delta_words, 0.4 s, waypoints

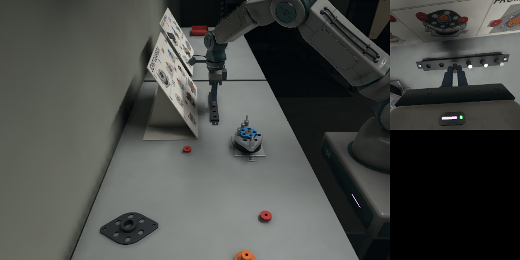R 71 505 1015, -1 100 -1, 1 1 100, 10. Camera 563, -1 55 84, 100 1 0

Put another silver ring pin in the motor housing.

R right 10 up 80 near 35 close 10
